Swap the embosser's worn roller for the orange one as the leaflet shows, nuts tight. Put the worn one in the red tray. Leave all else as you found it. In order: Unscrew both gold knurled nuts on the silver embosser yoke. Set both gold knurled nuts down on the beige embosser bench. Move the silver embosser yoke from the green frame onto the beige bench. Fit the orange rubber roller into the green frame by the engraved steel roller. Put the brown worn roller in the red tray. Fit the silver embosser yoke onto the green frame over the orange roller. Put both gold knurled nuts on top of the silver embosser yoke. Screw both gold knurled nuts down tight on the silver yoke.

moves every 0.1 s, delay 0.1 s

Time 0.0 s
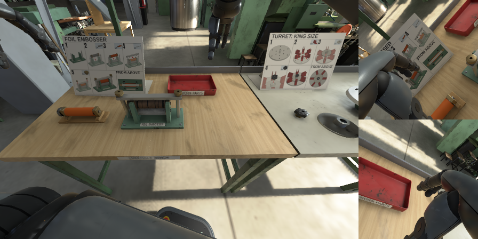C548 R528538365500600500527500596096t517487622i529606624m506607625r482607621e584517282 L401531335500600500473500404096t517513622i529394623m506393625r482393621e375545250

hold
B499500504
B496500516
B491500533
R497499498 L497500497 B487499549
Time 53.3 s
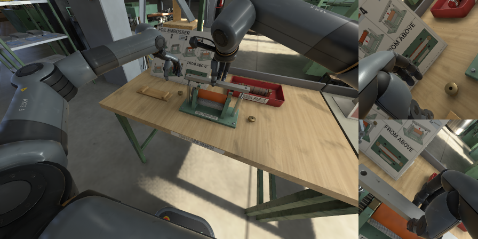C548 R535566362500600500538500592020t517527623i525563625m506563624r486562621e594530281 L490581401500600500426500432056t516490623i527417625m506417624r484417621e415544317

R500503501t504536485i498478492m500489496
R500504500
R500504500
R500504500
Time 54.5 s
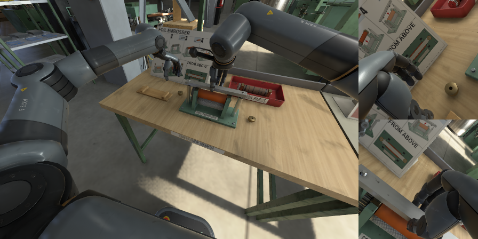C548 R535572362500600500537500593020t517527623i525563625m506563625r486562621e595533282 L490581401500600500426500432056t516490623i527417625m506417624r484417621e415544317

R500504500
R500503499
R500501499
hold
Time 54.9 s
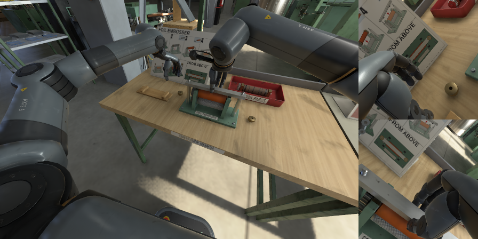C548 R535574362500600501537499593020t517527623i525563625m506563625r486562621e595534282 L490581401500600500426500432056t516490623i527417625m506417624r484417621e415544317

hold
Rt501517495i499490497m500495498r500498499 Lt500505500i501495500m500494500r499494500
Rt501500500i500499500m500499500r500499500 Lt500509500i501491500m500491500r499490500
Rt500499500i500501500m500501500r500501500
Rt500499500i500502500m500502500r500502500
Rt500499500i500502500m500503500r500503500 Lr500499500
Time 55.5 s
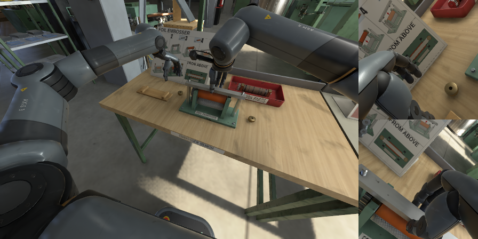C548 R535574362500600501537500593023t517524624i525564625m506563625r486563621e595534282 L490581401500600500426500432071t516497623i528409625m506409624r483409621e415544317

R500500500t500498500i500503500m500503500r500503500
R500499500t500493500i501509500m500508500r499509500
R500496500t500489500i501513500m500512500r499512500
R500488500t500486500i502516499m500516500r499516500
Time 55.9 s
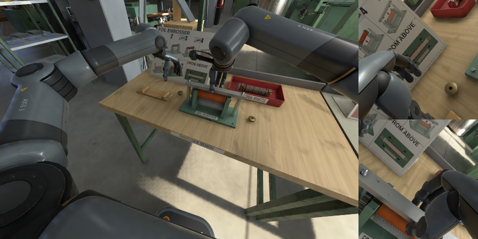C548 R535574362500600500537500593033t517520624i526571625m506570625r485569621e595534282 L490581401500600500426500432074t516499623i528408625m506408624r483408621e415544317

R502481499t500484500i502516499m500518500r498518500
R509476495500501500500t500487500i501514499m500515499r499516500
R517475490500502500500i501509500
R530479485500501500500
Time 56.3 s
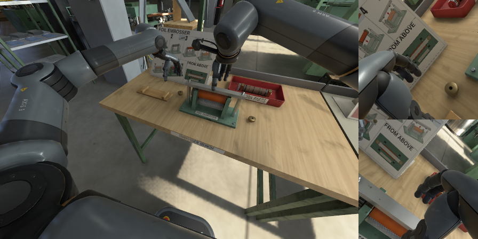C548 R538565361500600500537500593070t517503624i527589625m506590625r484590622e596531281 L490581401500600500426500432074t516499623i528408625m506408624r483408621e415544317

R541486482500498500500
R547494481499493500500 L502501499
R550499482499489500500 L504504498
R550502483499486500500 L508509497
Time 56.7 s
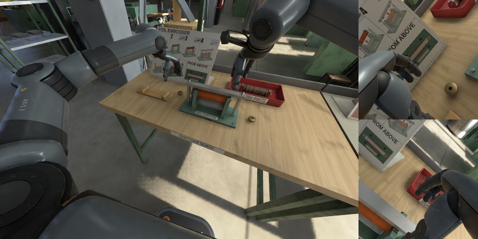C548 R555560354500600500532500595074t517501624i528592625m506592624r483592621e607530270 L490581401500600500426500432074t516499623i528408625m506408624r483408621e415544317

R550504484499484500500 L511514495
R547508485500485500500 L514517493
R542513487500487500500 L515519493
R529525491499491500500 L515518493
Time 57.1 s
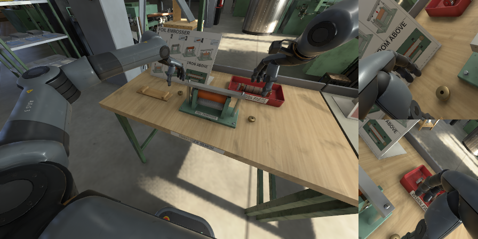C548 R576563347500600501510499599074t517501624i528592625m506592624r483592621e620534251 L495587399500600500426500432074t516499623i528408625m506408624r483408621e416546318

R517537495499494500500 L514518493
R507547498 L510514496
R502549499 L507509497
R500546500 L504504498
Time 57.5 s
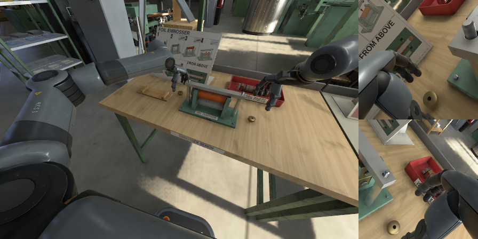C548 R583580345500600500502500600074t517501624i528592625m506592624r483592621e624540243 L501594396500600500426500432074t516499623i528408625m506408624r483408621e417549318

R500538500
R499526500
R499515500
R500506499
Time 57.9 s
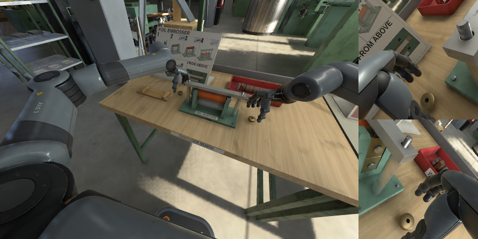C548 R582594345500600500503500600074t517501624i528592625m506592624r483592621e625544242 L502595396500600500426500433074t516499623i528408625m506408624r483408621e418550319

hold
hold
R500500500
R500501500t500503500i500498500m500497500r500498500 L500501500t501496500i500504500m500503500r500502500
R500507500t500508500i499492500m500491500r501493500 L500508500t501491500i499509500m500509500r501508500
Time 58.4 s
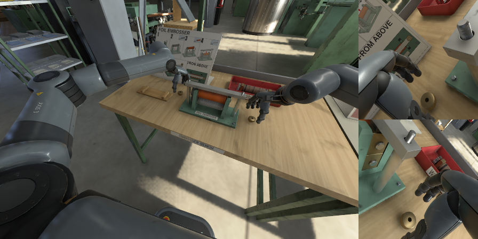C548 R583595345500600500503500600074t517501624i528592625m506592624r483592621e625545242 L502595396500600500426500433074t516499623i528408625m506408624r483408621e418550319

R500514499t500512500i499489500m500488500r501489500 L500515500t500487500i499513500m500512500r501511500
R500518499t500512500i499489500m500488500r501489500 L500518500t500487500i499513500m500512500r501511500
R500517499t500511500i499489500m500488500r501489500 L500517500t500488500i499512500m500512500r501512500
R500511499t500510500i499488500m500488500r501488500 L499513499t500490500i499512500m500512500r501512500
